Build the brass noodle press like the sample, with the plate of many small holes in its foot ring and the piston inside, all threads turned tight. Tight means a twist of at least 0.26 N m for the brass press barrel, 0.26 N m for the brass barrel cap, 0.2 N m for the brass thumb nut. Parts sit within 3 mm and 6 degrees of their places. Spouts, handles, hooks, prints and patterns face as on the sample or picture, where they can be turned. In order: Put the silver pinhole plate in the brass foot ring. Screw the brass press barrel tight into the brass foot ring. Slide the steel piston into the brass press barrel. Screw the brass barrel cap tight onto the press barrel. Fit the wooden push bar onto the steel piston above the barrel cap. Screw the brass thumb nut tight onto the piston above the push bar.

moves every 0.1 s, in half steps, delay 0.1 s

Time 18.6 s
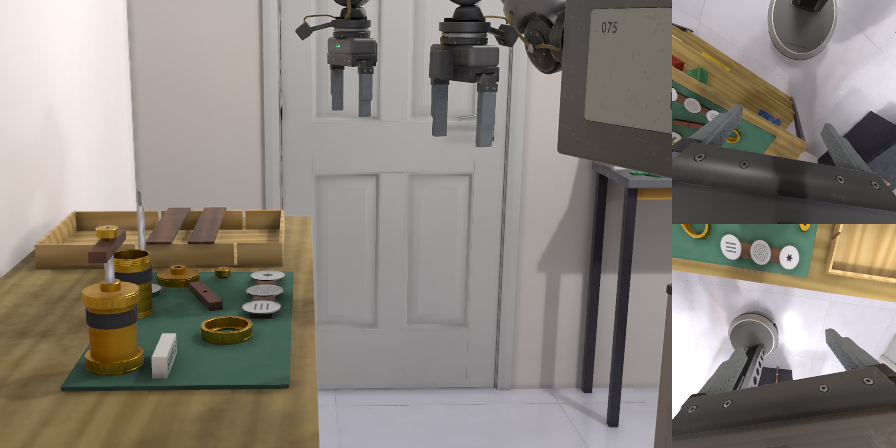C514 R504545641500600500459500591110e546445680 L544545555500600500541500409110e580445509

hold
B504500502
B515500509
R498500498 B530500517
B543501526
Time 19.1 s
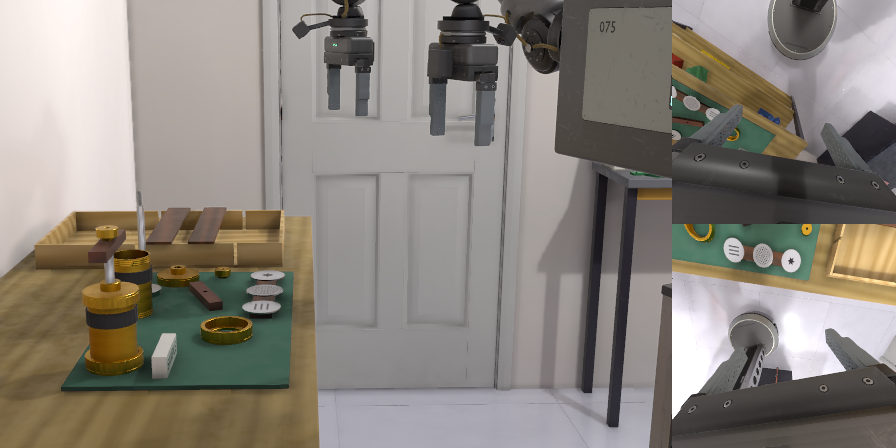C514 R501544639499600499458500591110e543445678 L542544553500600500543500410110e578445508

L487506489 B553502532
R489504489 B560502535
B561502533
L504498500 B559502533
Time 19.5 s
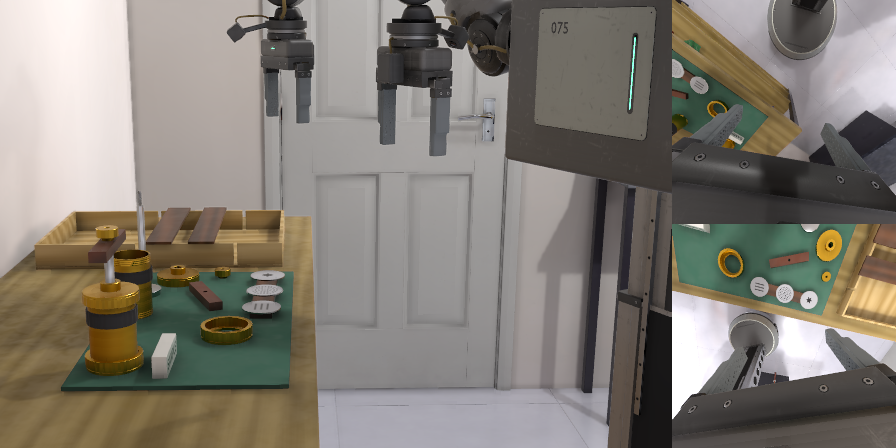C514 R474545614500600500449500586110e516445660 L523545533500600500551500414110e566445493

B552502530
B542501523
B529501515
R506498506 B514500508
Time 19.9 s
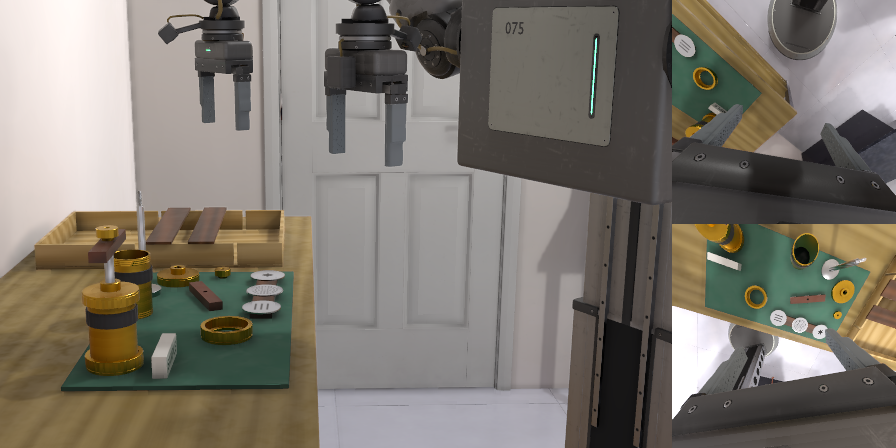C514 R454545591501600500443500582110e489445639 L508546514501600501558500418110e554445477

hold
hold
hold
hold
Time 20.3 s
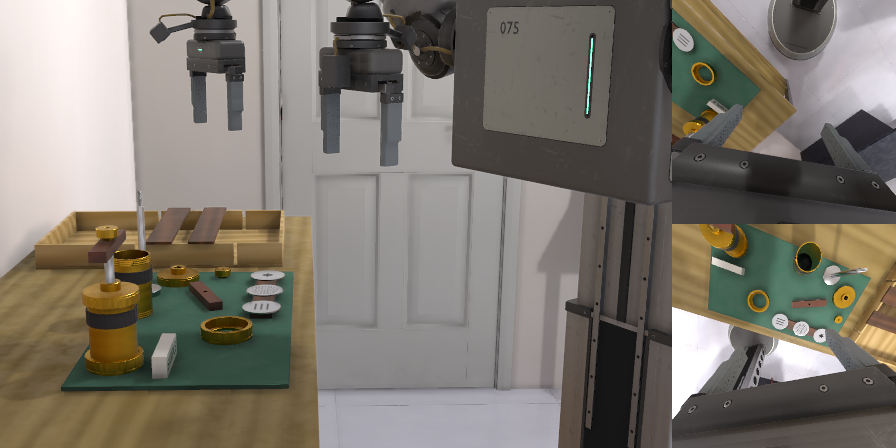C514 R453544591500600499442500581110e486445636 L509545514500600500558500419110e552445475

hold
L494502496
hold
hold
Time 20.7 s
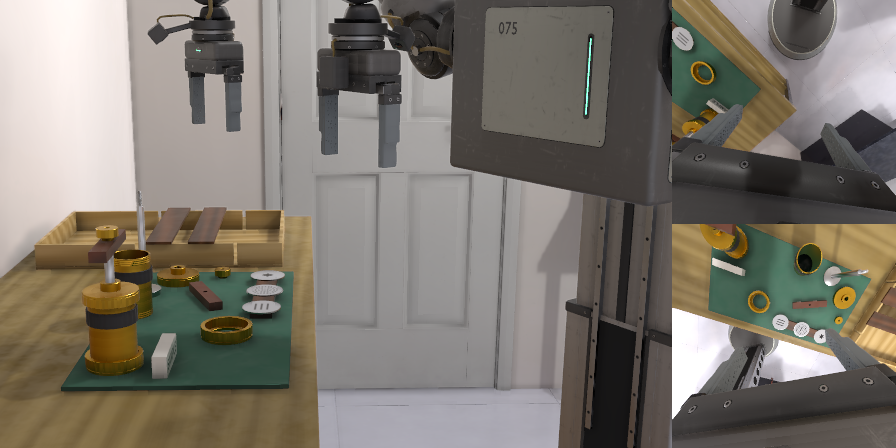C514 R452545589500600500442500581110e485445636 L507545512500600500558500419110e552445475

hold
hold
R498504498 L498504498
R498516498e500514500 L498516498e500514500
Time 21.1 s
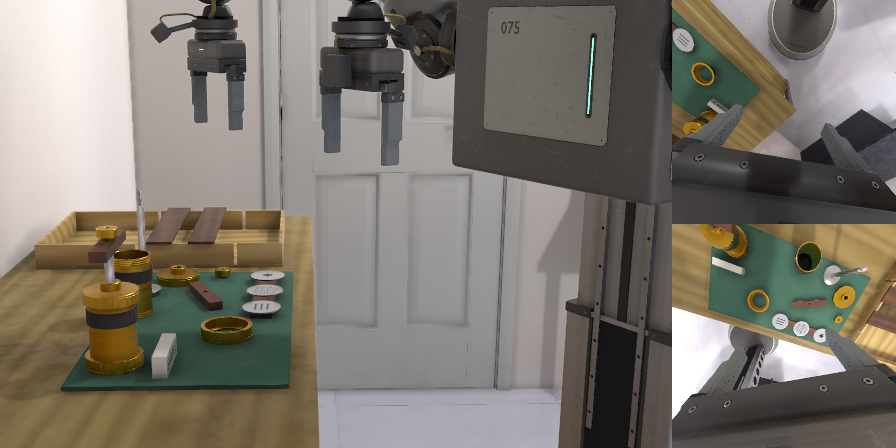C514 R453545590500600500442500581110e485445636 L508545513500600500558500419110e552445475

R500532500e500532500 L500532500e500532500
R502544500e500544500 L502546500e498546500
R502550500e496548500 L500550500e496548500
R500550500e496546500 L500550500e496546500
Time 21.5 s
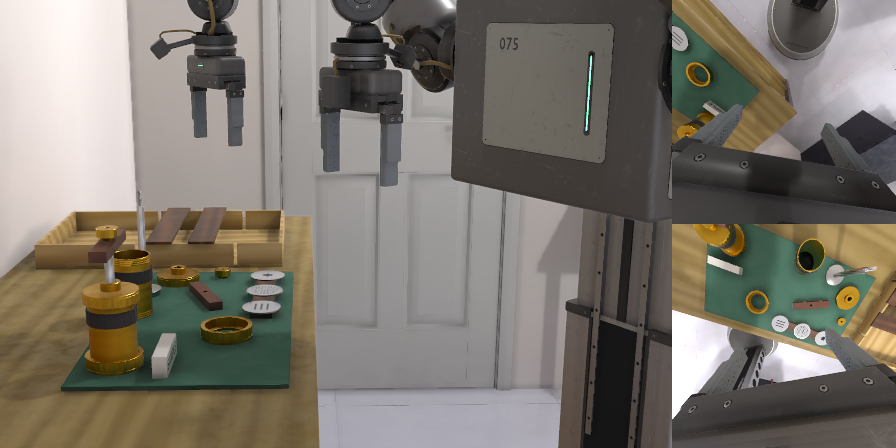C514 R453553590500600500442500581110e485453636 L508554513500600500558500419110e552453475

R500544500e500544500 L500542500e500542500
R500528500e508536501 L500528500e506536500
Le506518500
L502502500
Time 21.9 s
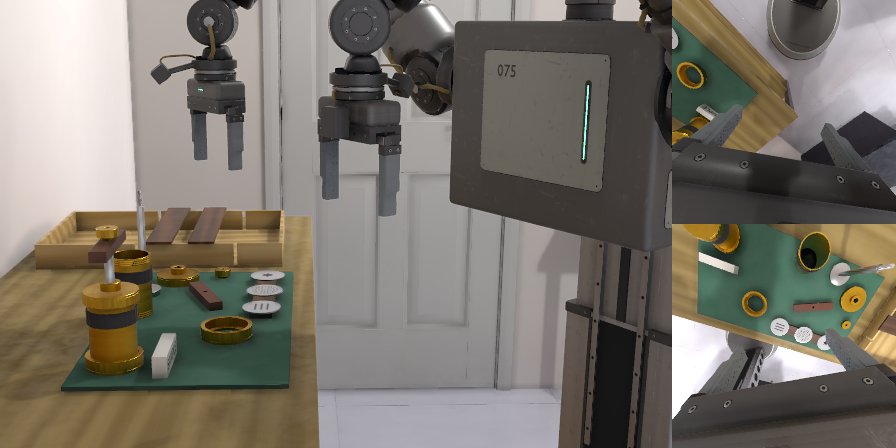C514 R452560590500600500442500581110e486460636 L508560513500600500558500419110e552461475

hold
hold
hold
R504510504500494500500e495510510 L500490498500484500500
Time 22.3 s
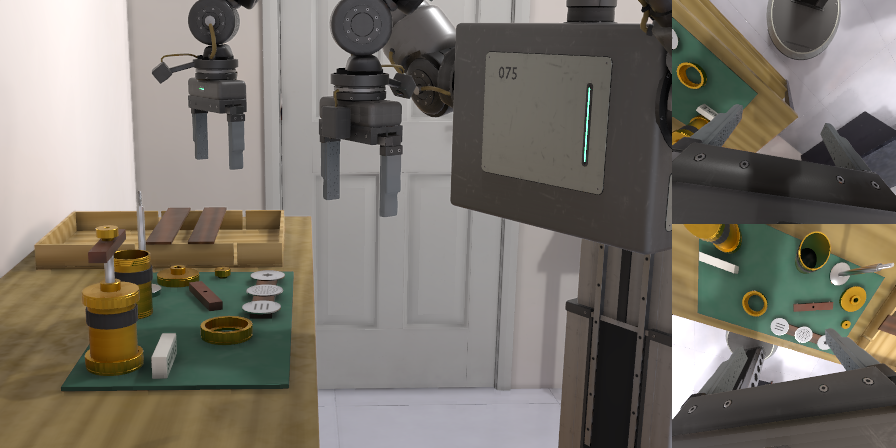C514 R452560590500600500442500581110e486460636 L508560513500600500558500419110e552460475

R509518513500488500500e490522521 L504478496500466500500
R516534525500478500500e485538537 L511468489500442500500
R521550536500470500500e485544545 L515468481500424500500
R527566546500462500500 L522474472500414500500
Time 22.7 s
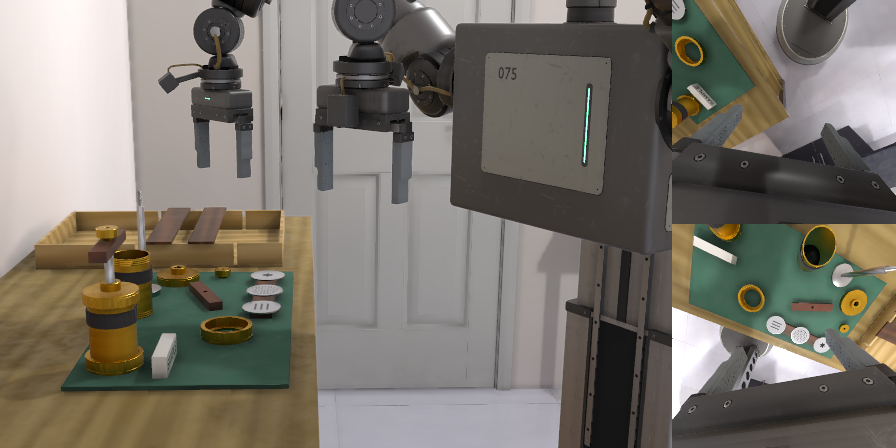C514 R455565593500600500433500574110e484464640 L509556511500600500580500440110e554459473

R530576552500458500500 L527480464500412500500
R532580554500456500500 L533488456500412500500
R532578552500456500500 L535494454500414500500
R532582550502454500500 L540498451500412500500e528502448
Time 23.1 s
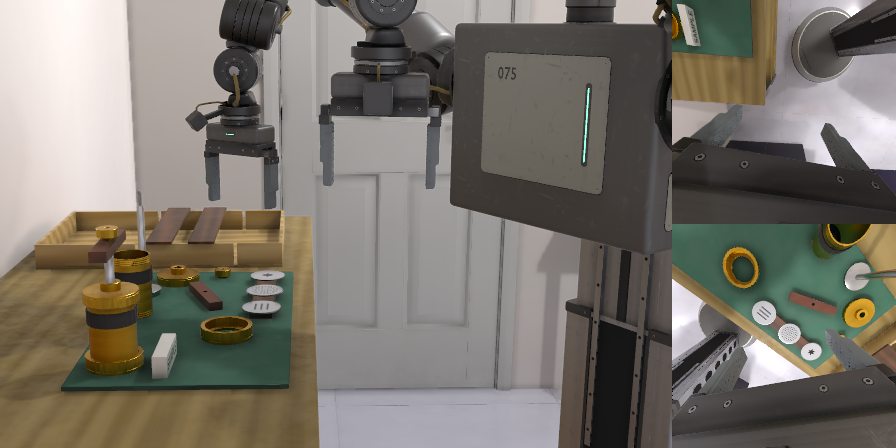C514 R461580604500600499414501551110e481475651 L515552504500600500600500498110e559458464

R529586546502454500472 L540500449500412498500e532502448
R523592538500454500500 L540500447500412498500e534504448
R518592529500454500500 L538502449500412500500e534506448
R513588521502456500500 L540500447498410500500e538504449
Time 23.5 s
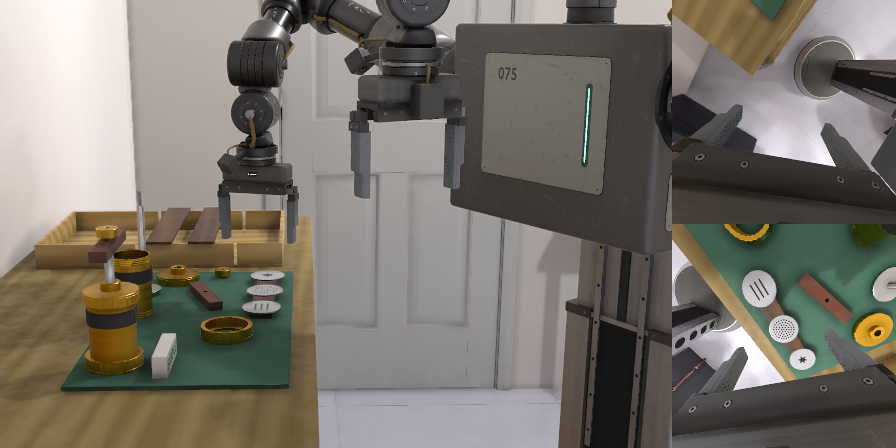C514 R466599613501600499402501520100e479491660 L523552493500600501582499557110e565459452

R507576513502464500500 L540500447500412500500e540506451
R504554506500474500500 L542500447500412500500e542506453
R502532502500484502500 L542502447500412500500e543506455
R502514500 L540500449500412500500e545506459
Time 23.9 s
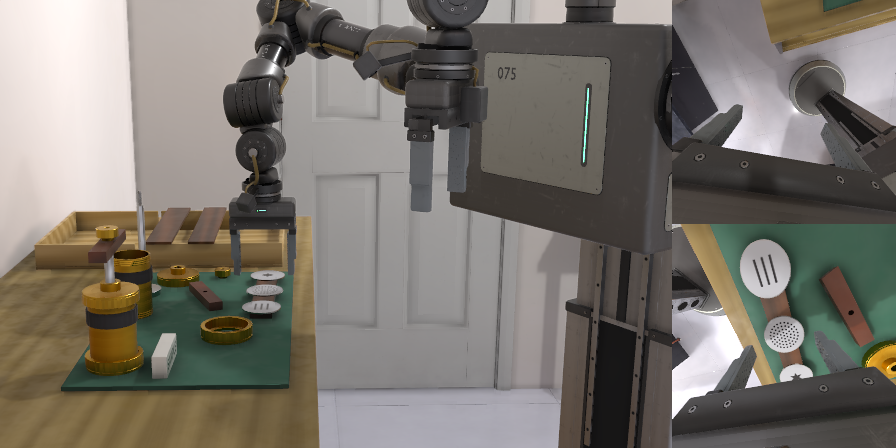C514 R467613615500600500400500496082e475506663 L532552481500600500526500597110e576461439

L540500449500412498500e547508459
R500500498500500500500 L540500449500412498500e549508461
L540500449500414500500e551508464
L540500449498414500500e553508466
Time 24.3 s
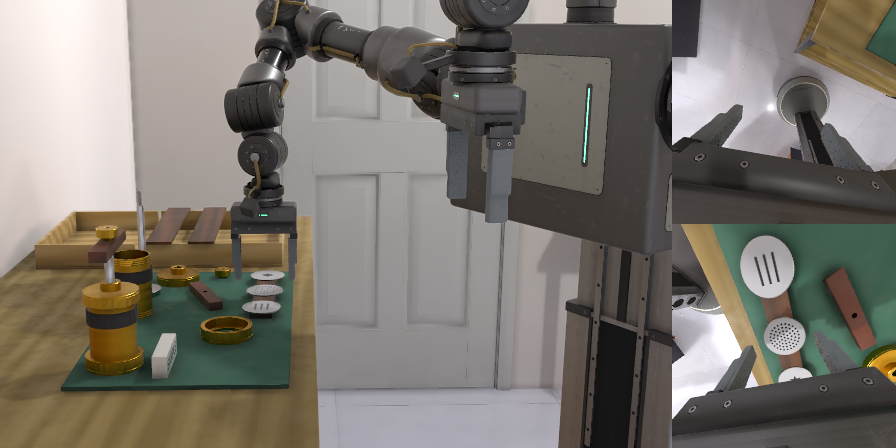C514 R468614615500600500400500495082e475506663 L540552472500600501471499596110e583462433

L542500447498412500500e554508468
L540500449500412500500e554510470
L540502449500412500500e556510470
L538504451500412500500e554514474
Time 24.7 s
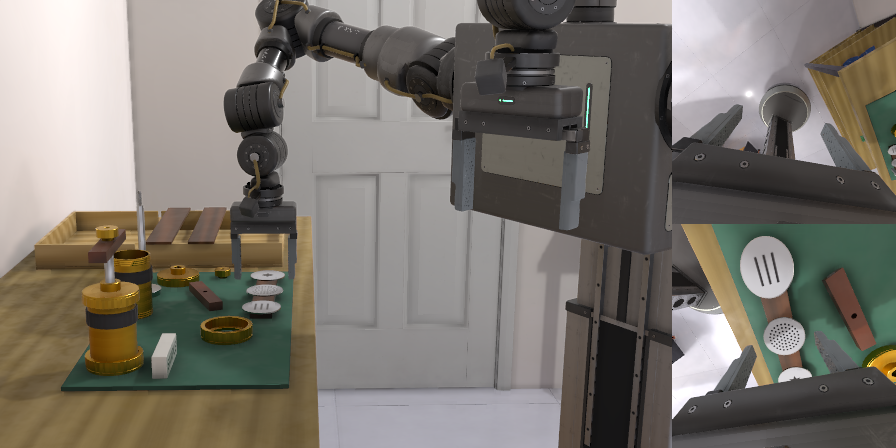C514 R468614615500600500400500495082e475506663 L548552461500600500420500560110e595464426

L538506453500412500500e550516476
L533510456500412498500e544518477
L531516462500412498460e534518478
L524526470500412500460e523520482
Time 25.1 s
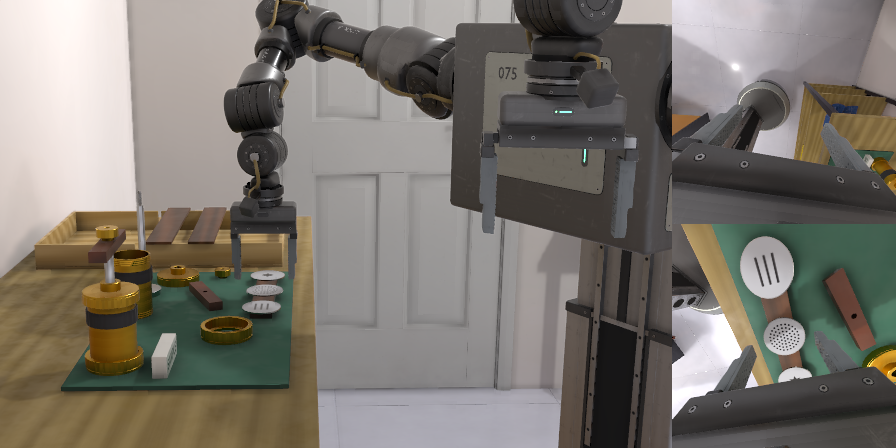C514 R468614615500600500400500495082e475506663 L555554452500600501400500502110e606467420

L518534475498416500460
L511534485498432500500
L505526492500452500460
L502514500500476500462
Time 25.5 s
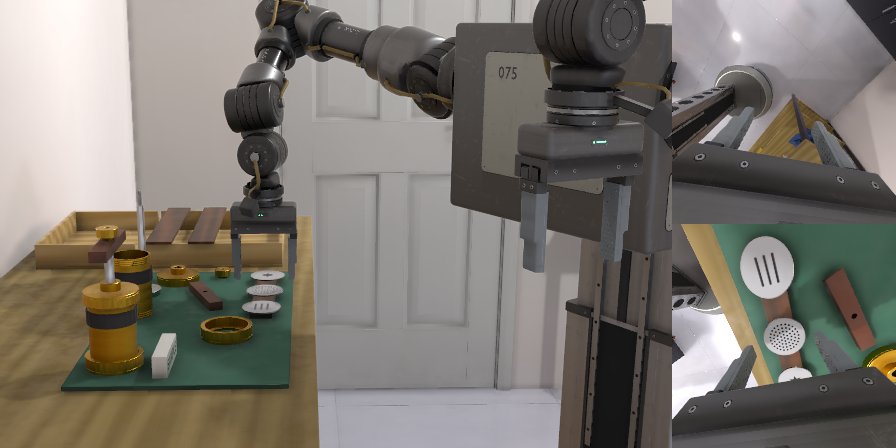C514 R468614615500600500400500495082e475506663 L558560448500600500413500450074e609472416

L500504502500492500500
hold
L500500500
hold
R500502500
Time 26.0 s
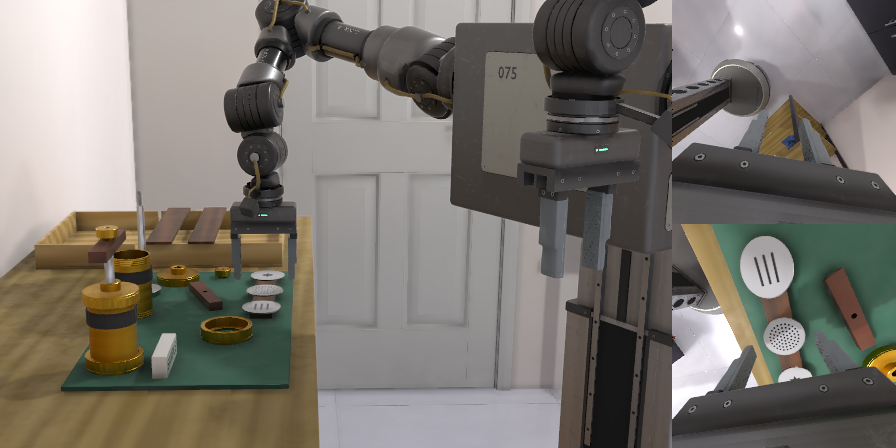C514 R468614615500600500400500495082e475506663 L558561448500600500417500444043e608473415

R500508500
R500518500
R500526500
R500528500
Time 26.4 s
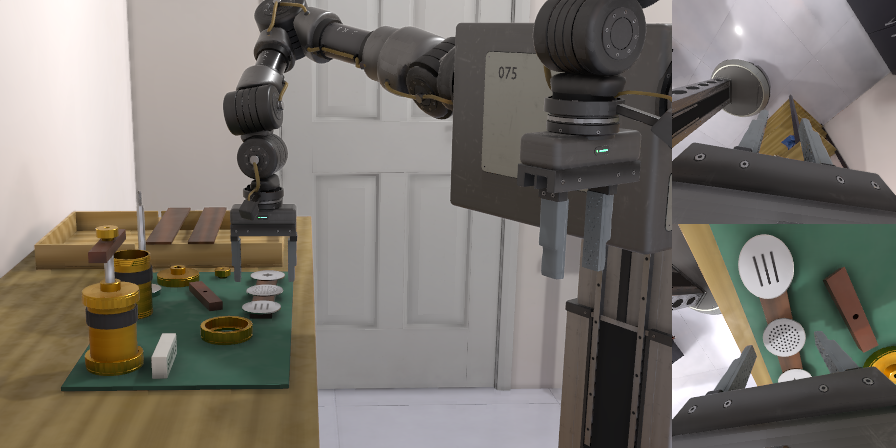C514 R468616615500600500400500495082e474508662 L559562448500600500417500444043e608473415

R498522500
R500512500
R500504500
hold
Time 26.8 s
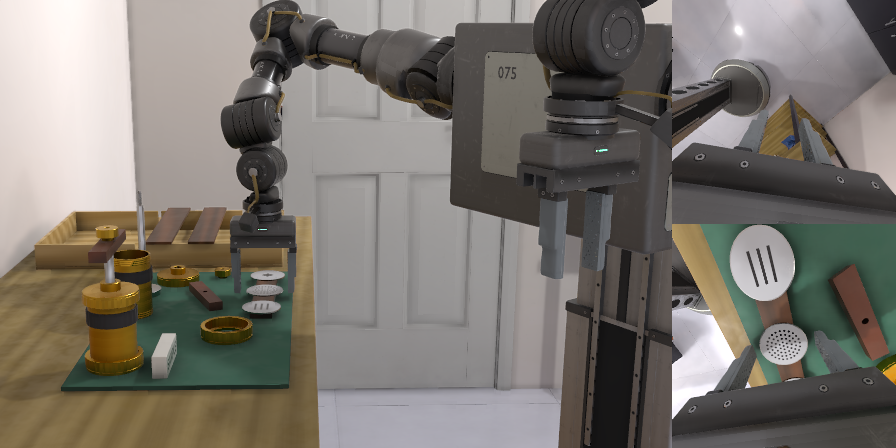C514 R467620615500600500400500495082e473511662 L558562448500600500417500444043e608473415

hold
R500500500500500500475
hold
hold
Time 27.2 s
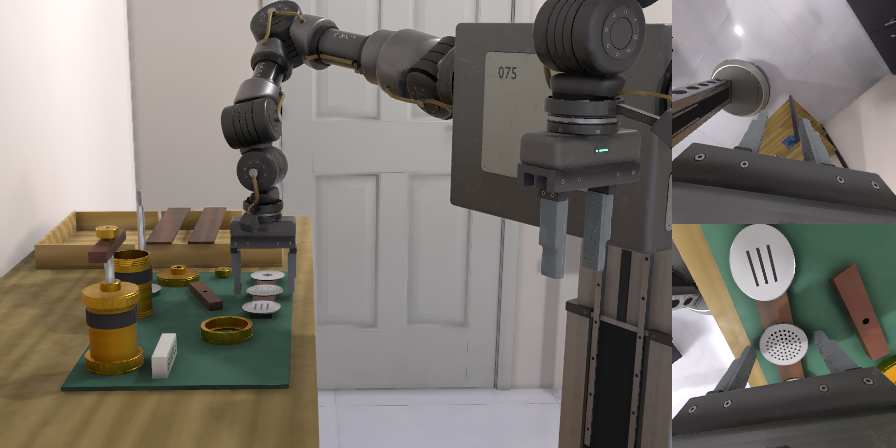C514 R467620615500600500400500495076e473511662 L558562448500600500417500444043e608473415

hold
hold
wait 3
R500490498500490500500
R499478492500478500500
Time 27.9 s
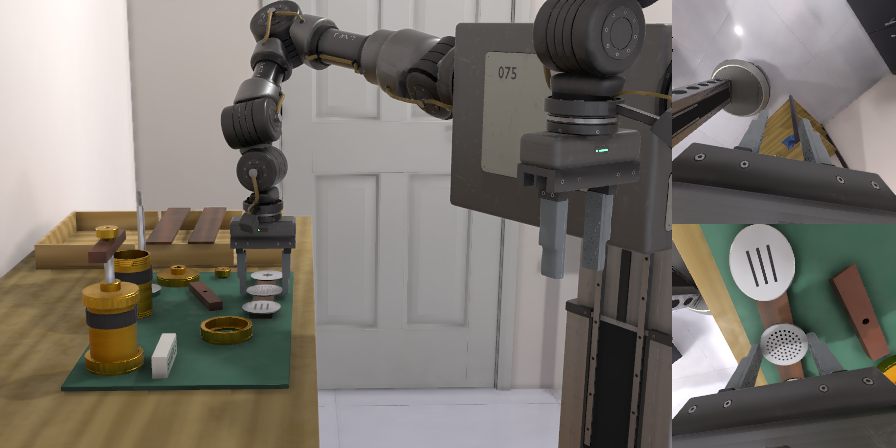C514 R467620615500600500400500495063e473511662 L558562448500600500417500444043e608473415

R494468471500458500500
R490464449500440500500
R485472425500428500500 L500500498
R483484406500422498500
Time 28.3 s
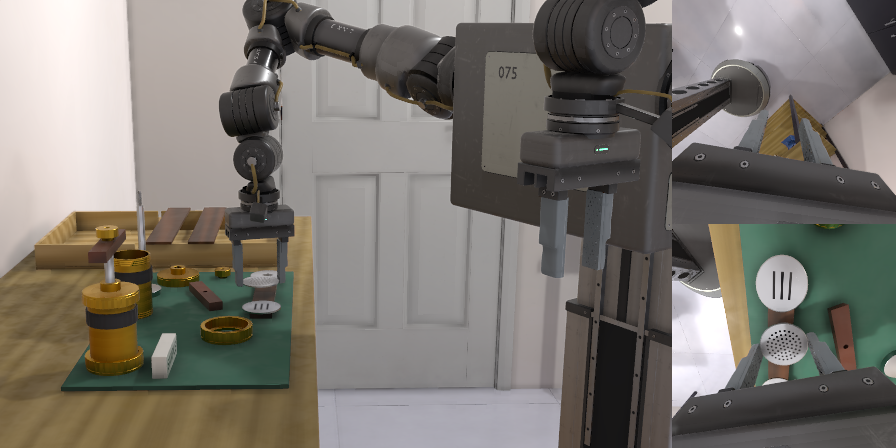C514 R466614608500600500407500462063e469505656 L559561448500600500417500444043e608473415

R479494396500420498500
R480498394498422500500
R480500392498422500500
R482502394498424500500
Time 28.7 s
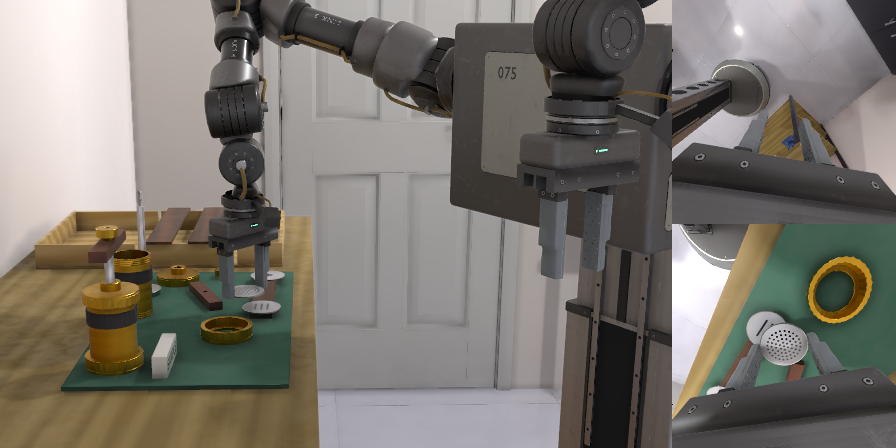C514 R462613587500600501442501418063e458498631 L558562447500600500417500444043e608473415

R483504406498430500500
R484508421498436500500
R488512447498452500500
R494512471500468500500
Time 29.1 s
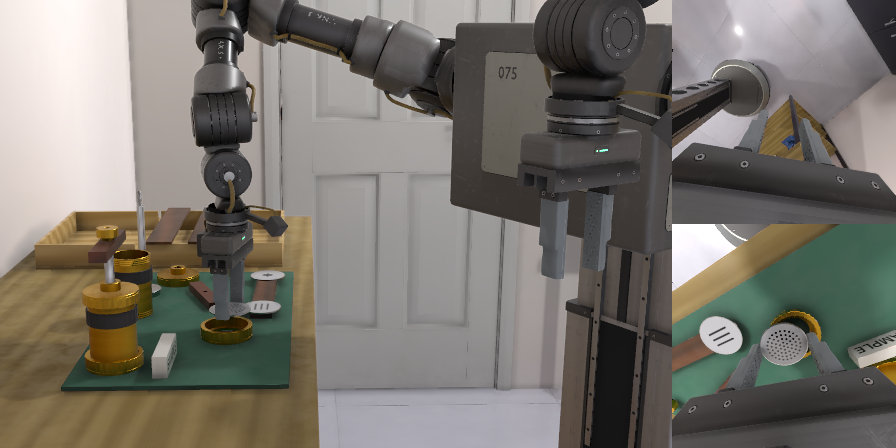C514 R458614569500600500488500401063e453496609 L558562447500600500417500444043e608473415

R499508490500484500500
hold
hold
hold
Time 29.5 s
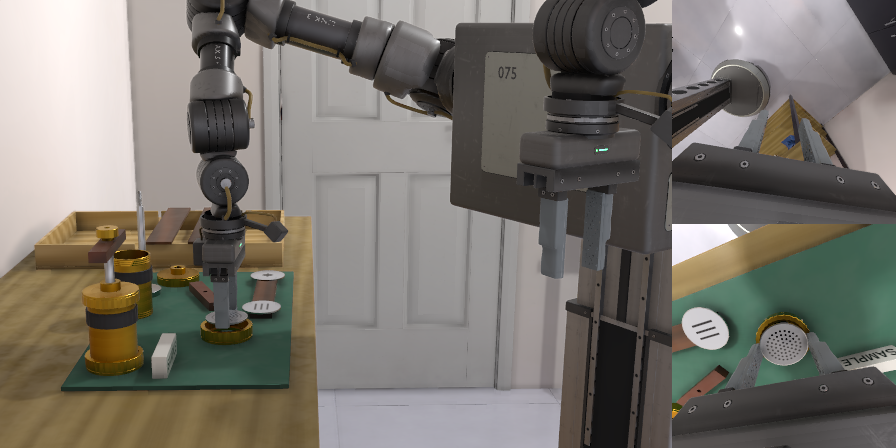C514 R458616567501600500498500400063e452497604 L558561448500600500417500444043e608473415

R500504502
R498508502
R498510502
R500508502500500502511
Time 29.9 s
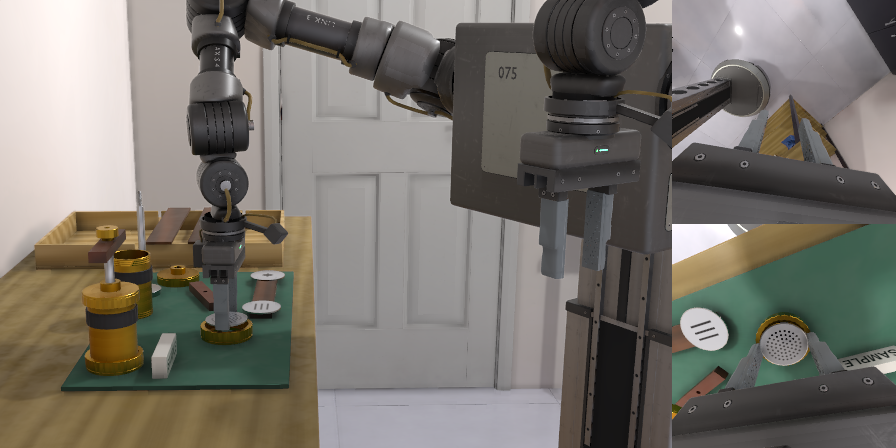C514 R458617567501600500498500400063e452498604 L558561448500600500417500444043e608473415

R500504500
hold
R500500500
hold
hold
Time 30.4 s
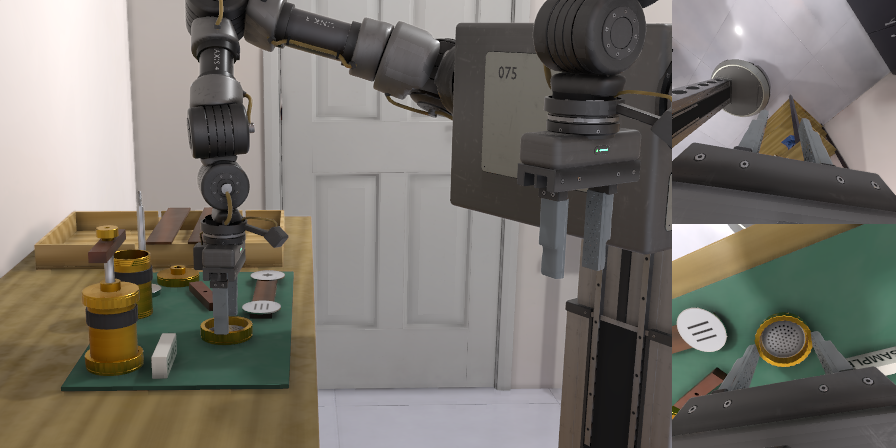C514 R458618567500600500498500400074e452499604 L559561448500600500417500444043e608473415

R500488500
R498474502500498500500
R492452503500494500500
R485434509500486500509
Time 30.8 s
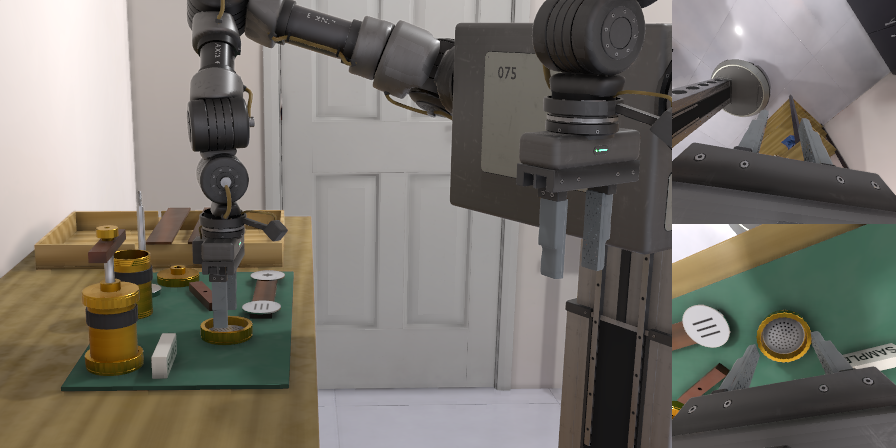C514 R457614567500600500499500400074e452497605 L558561448500600500417500444043e608473415

R466424522500472498500
R448428532500456498500
R429442541500442500500
R420460546500434500500
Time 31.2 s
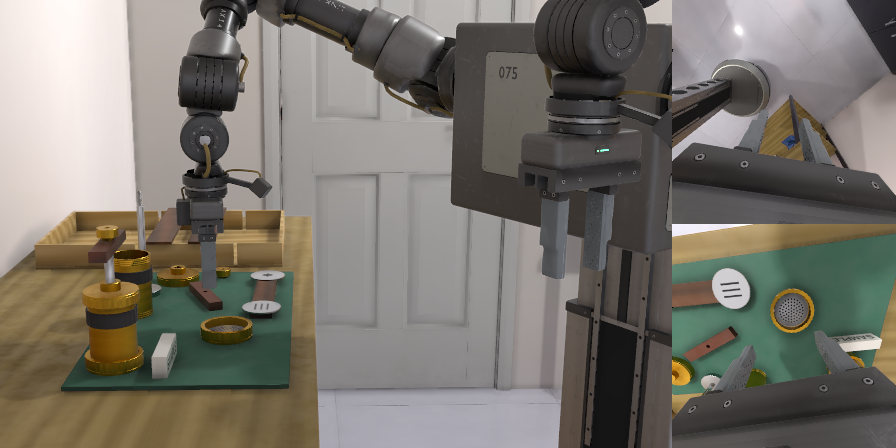C514 R449599572500600500522500403083e457486613 L559561448500600500417500444043e608473415

R414470552500430500500
R412474552500428500500
R412476552500426500500
R414480550500424500500
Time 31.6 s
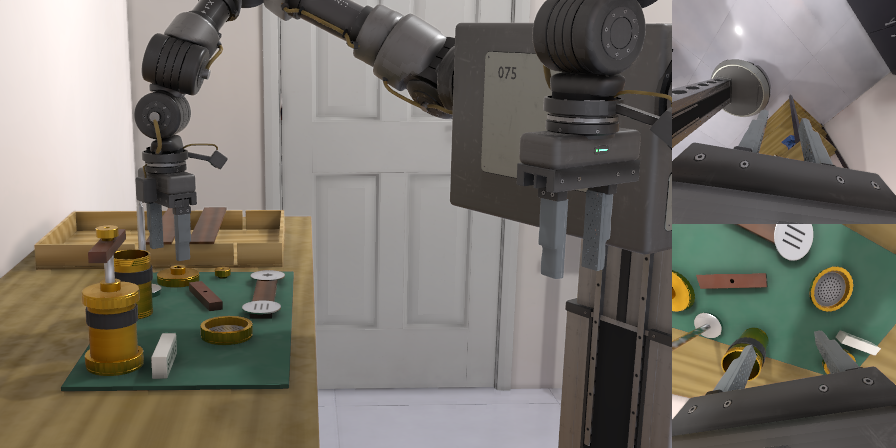C514 R431593582501600499566499425083e461483621 L558561448500600500417500444043e608473415

R423490544502426502500
R433500537502432502500
R458510525500450500500
R479514513500466500500
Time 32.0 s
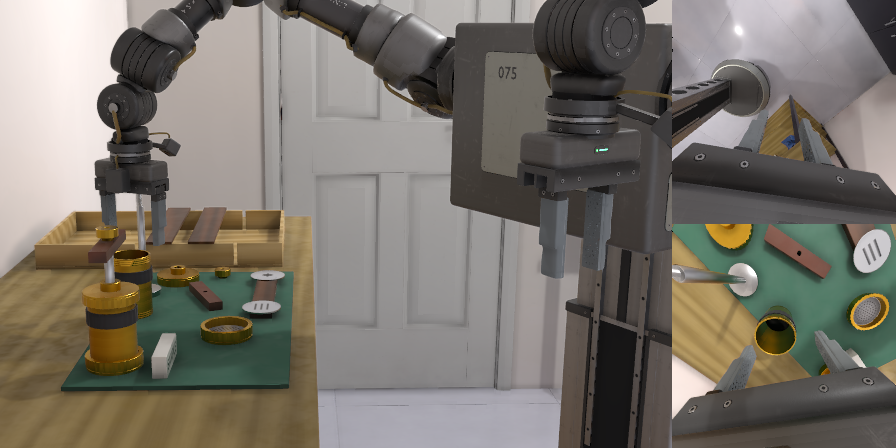C514 R416592591500600500594500465083e460483619 L558561448500600500417500444043e608473415

R494512504500484502500
R500504502500494502500
R500500500
hold
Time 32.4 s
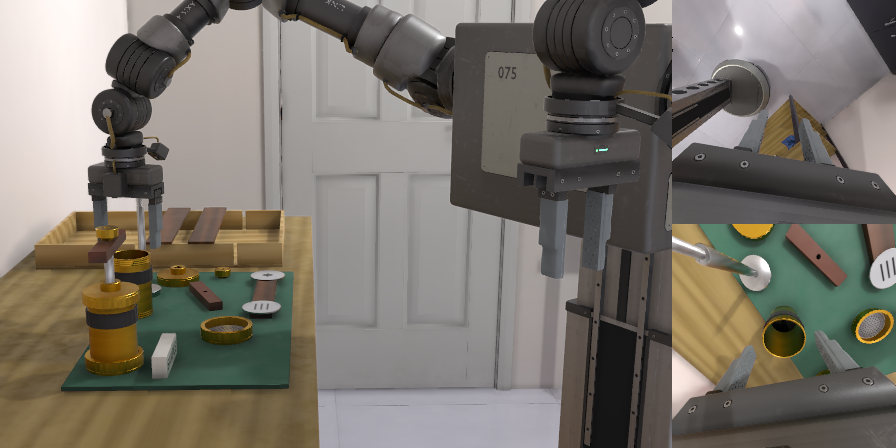C514 R415594592500600500597500476083e459484618 L558561448500600500417500444043e608473415

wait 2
R500508500
R502518500
R502532500
R500538500
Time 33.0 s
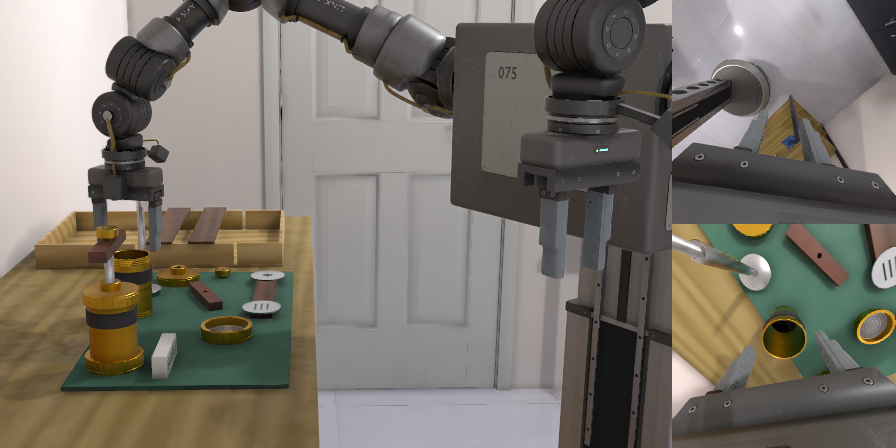C514 R415596592500600500597500476083e458486617 L559561448500600500417500444043e608473415

R500534502
R500524500
hold
hold
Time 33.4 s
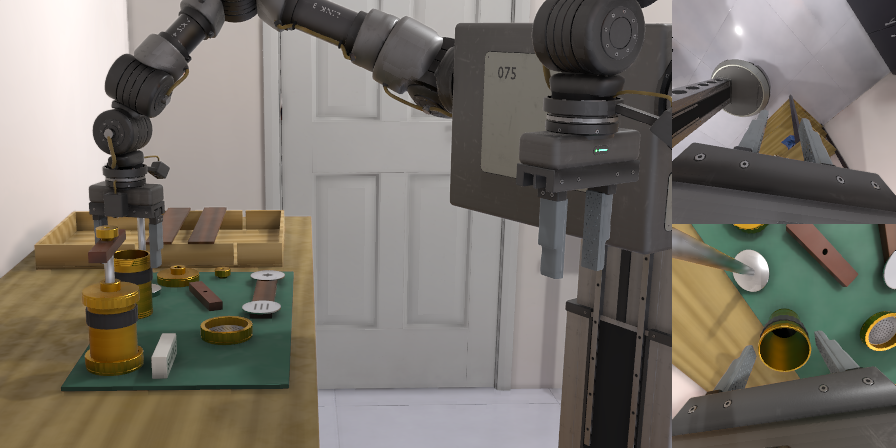C514 R415602592500600500597500476083e457489617 L558561448500600500417500444043e608473415

hold
R500500500500500500469
hold
hold
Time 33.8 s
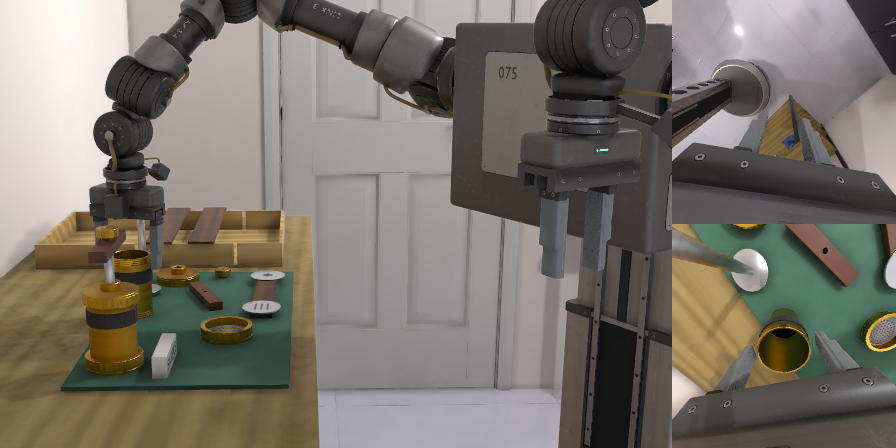C514 R415602592500600500597500476083e456490616 L559561448500600500417500444043e608473415

hold
hold
hold
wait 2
R502490500500492500500e504496504
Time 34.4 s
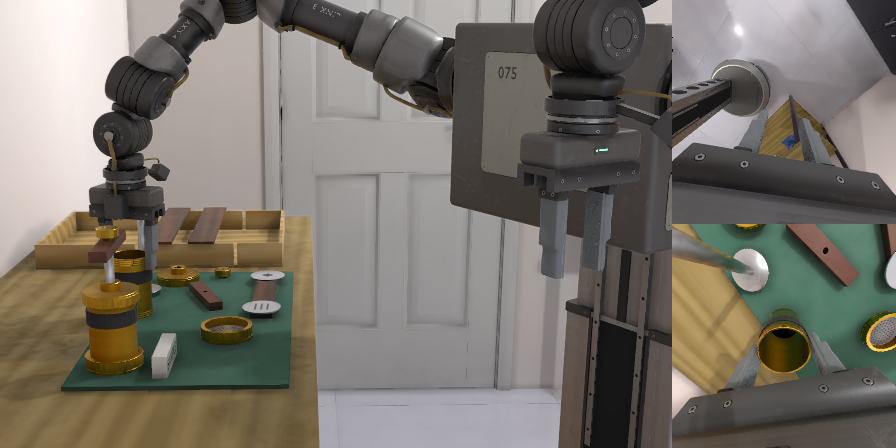C514 R415602592500600500597500476064e456490616 L558561448500600500417500444043e608473415

R504476498500480500500e508484503
R511454493500458500500e516466501
R521440485500438500500e522458508
R540440477500424500500e523464520
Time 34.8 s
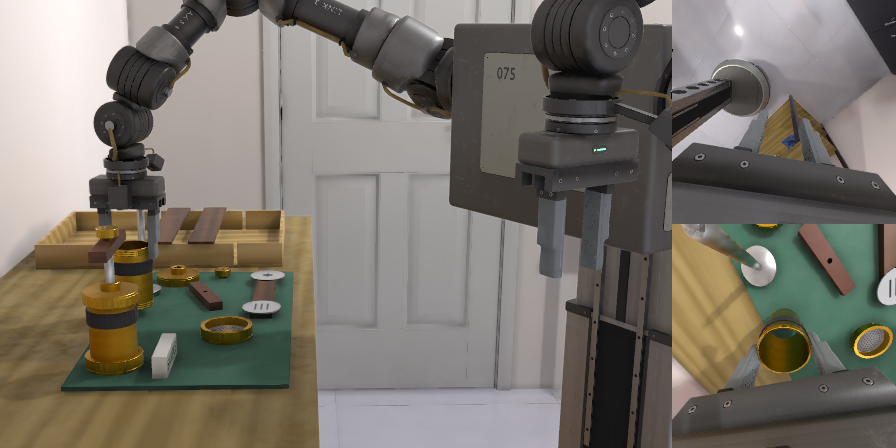C514 R417595591500600500600500504064e459484618 L558561448500600500417500444043e608473415

R556452468500420500500e518476525
R571470459500418500500e515480517
R582486454500418500500e510488507
R590494448500416498500e506490496
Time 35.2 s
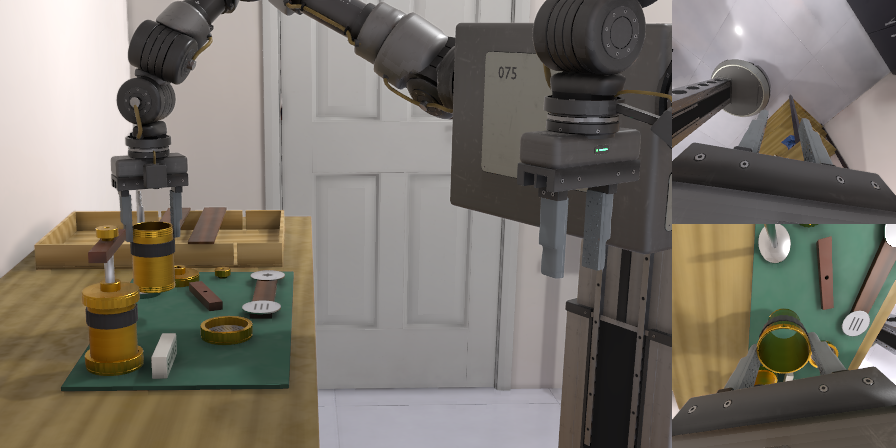C514 R428589584500600500585500552064e462480621 L558561448500600500417500444043e608473415

R592496445500418498500e501498490
R592500445500418500500e495500482
R588506448500418500500e494496469
R573516457500420498500e486508467
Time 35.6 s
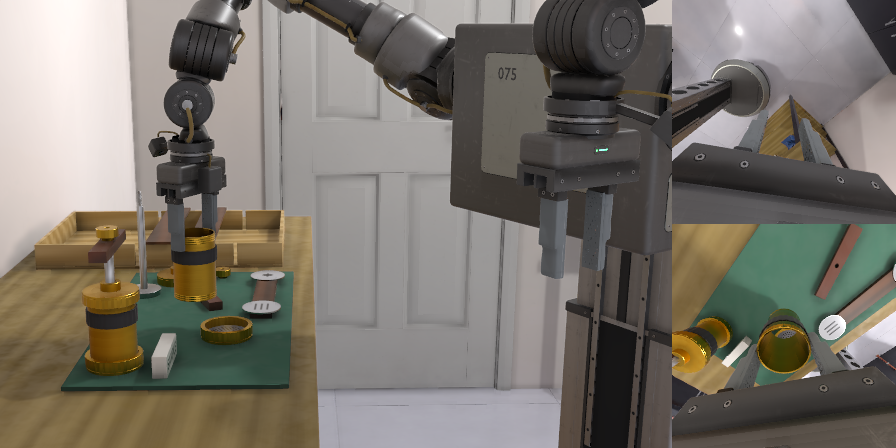C514 R447589573499600500541500591064e462479619 L558561448500600500417500444043e608473415

R559526466500426498500e482524471
R536530481500444498500
R517526491500466500500
R506512498500484500500
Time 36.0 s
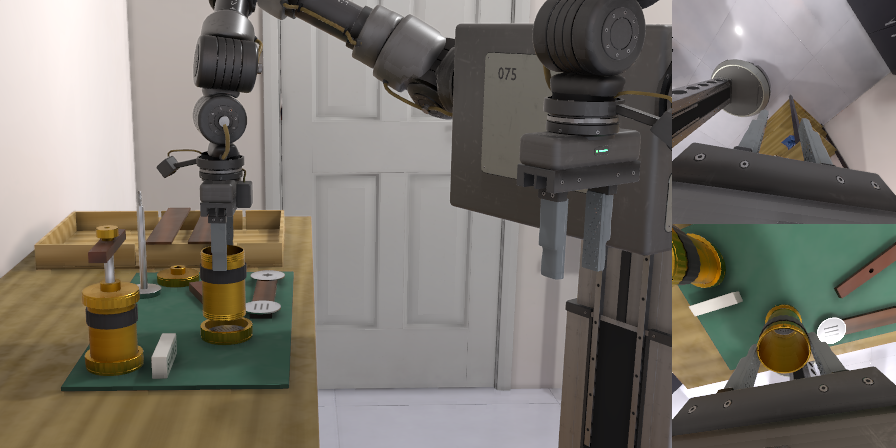C514 R457594567500600501496499600064e459483613 L558562447500600500417500444043e608473415

hold
hold
hold
hold
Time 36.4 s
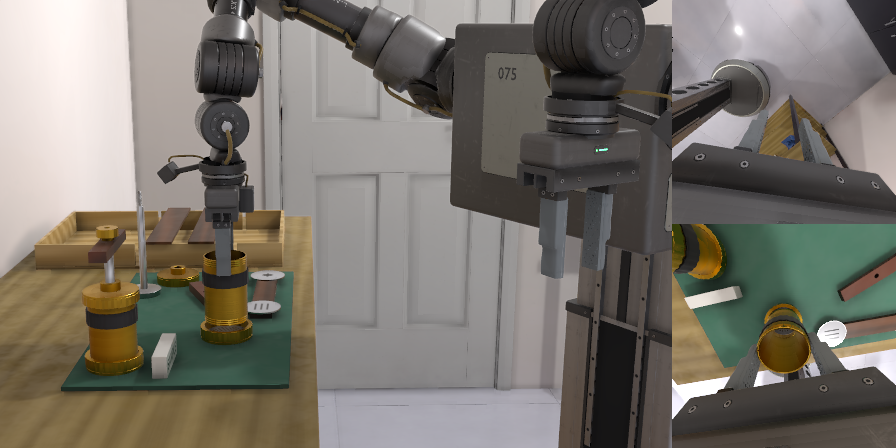C514 R458595567500600501492499600064e459483612 L558561448500600500417500444043e608473415

R500504500
R500510500
R502514500
R502512500
R500512500
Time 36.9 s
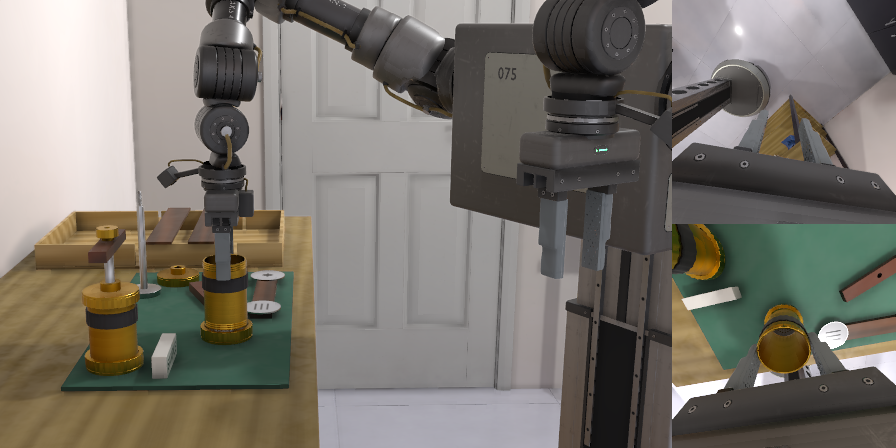C514 R458598567500600500492500600064e458485611 L558561448500600500417500444043e608473415

R500510500
R500510500
hold
hold
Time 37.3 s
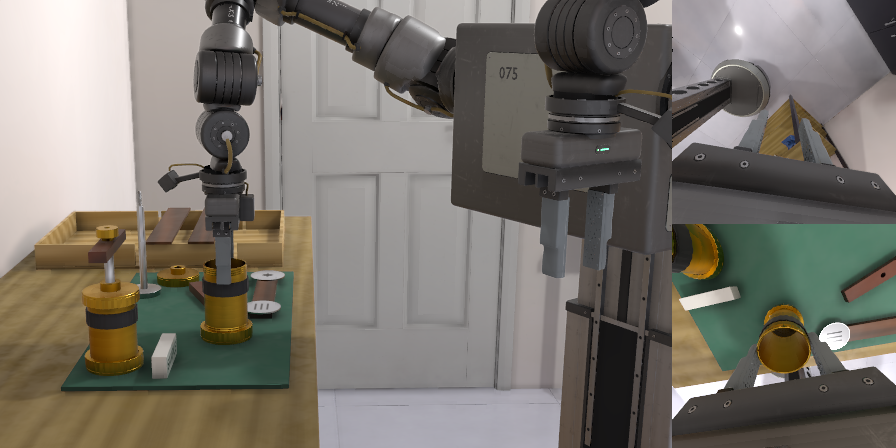C514 R458599567500600500492500600064e457486611 L559561448500600500417500444043e608473415

R500508500500548500500
R500508500500594500500
R500508500500618500500
R500508500500618500500e494514504
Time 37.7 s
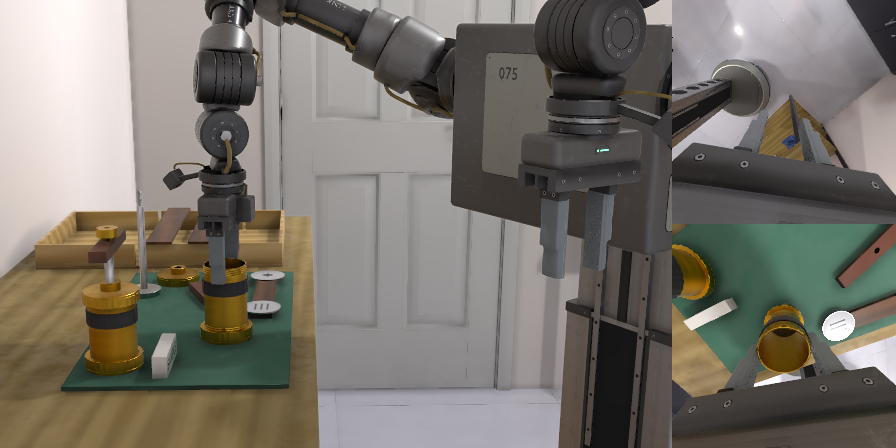C514 R458599567500600500523500597064e457486611 L559562448500600500417500444043e608473415

R500508500500620500500e494516504
R502508500500620500500e496512502
R502508500500620500500e496510500
R502508500500618500500e496512500
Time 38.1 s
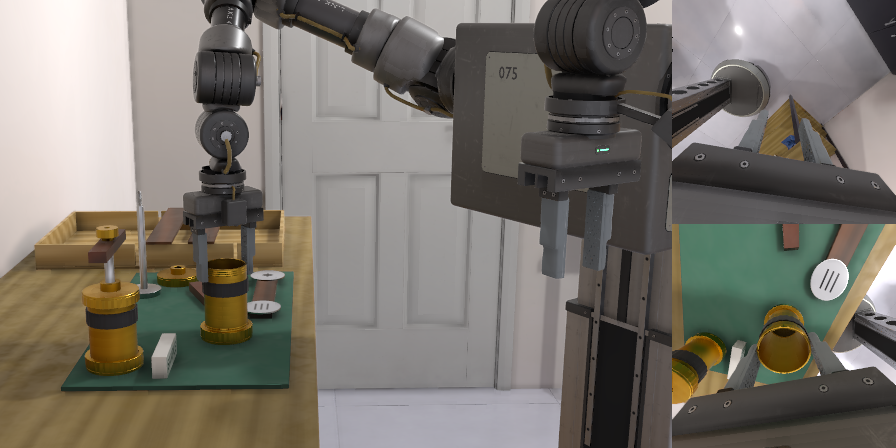C514 R458599567500600500588500548064e457488612 L559561448500600500417500444043e608473415

R502508500500620500500e496510500
R502508500500620500500e496512500
R502508500500620500500e496510500
R502508500500618500500e496512500
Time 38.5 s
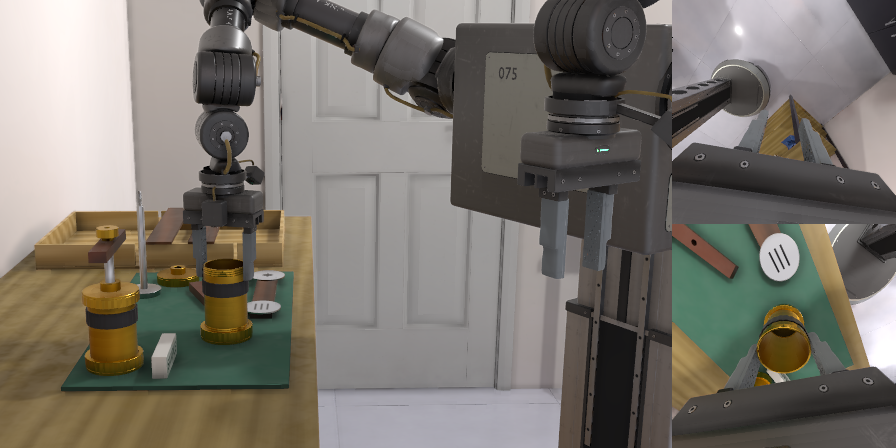C514 R458599567500600500594500467064e456489613 L559561448500600500417500444043e608473415

R502506500500618500500e496512500
R502506500500620500500
R502508500500620500500
R502506500500620500500
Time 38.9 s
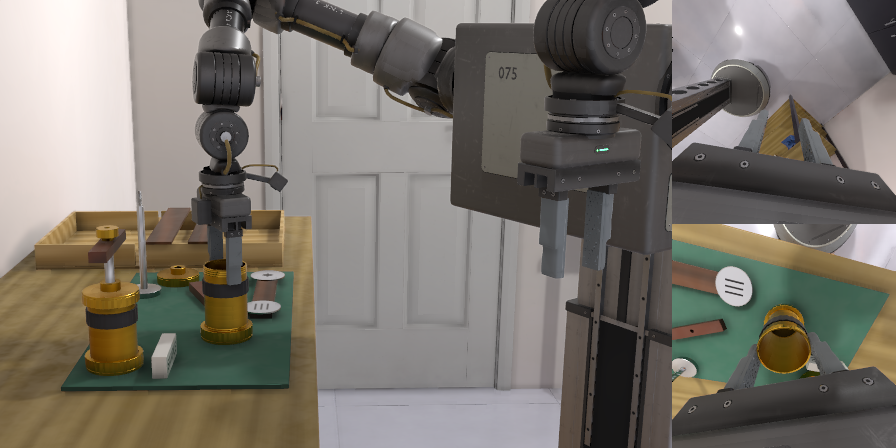C514 R458599567500600500538500408064e456490614 L559561448500600500417500444043e608473415

R502508500500620500500
R502508500500620500500e496514502
R502508500500618500500e496514502
R502508500500618500500e496512500
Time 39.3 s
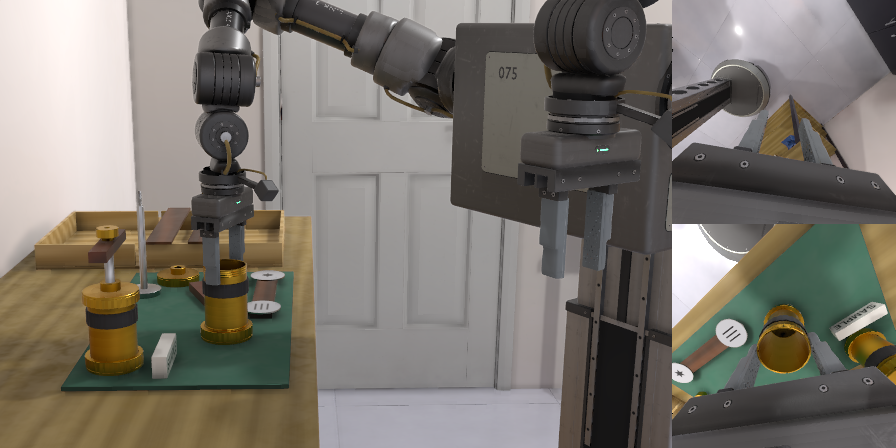C514 R458599567500600500456500410064e456491614 L559561448500600500417500444043e608473415

R502508500500620500500e496512500
R502508498500620500500e496512500
R502508498500620500500e496510500
R502508500500620500500e496510498
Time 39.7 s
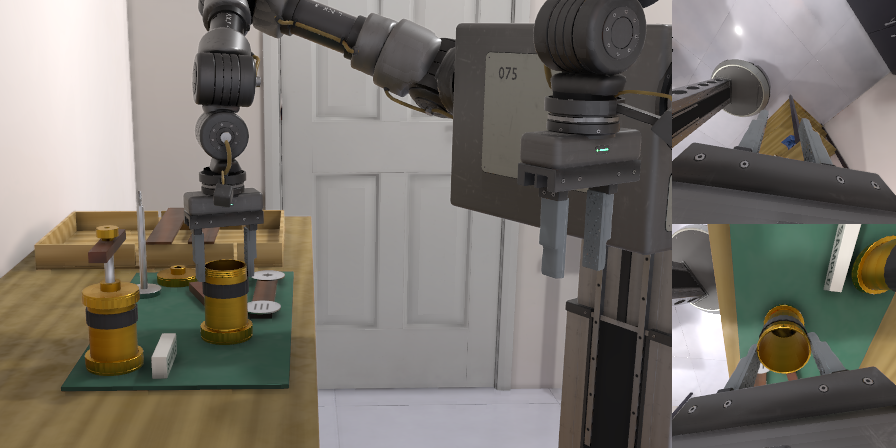C514 R458599567500600500404500472064e455492615 L559561448500600500417500444043e608473415

R500508500500620500500e496510500
R500506500500618500500e498508500
R500504500500620500500
R500502500500612500511
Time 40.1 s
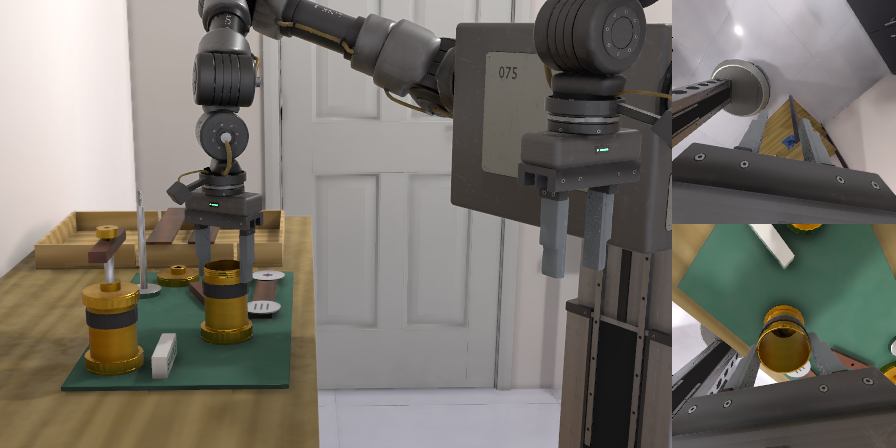C514 R458599567500600500421500562064e455493616 L559562448500600500417500444043e608473415

R500502498500574500500
hold
R502500500
R502498502500492500500
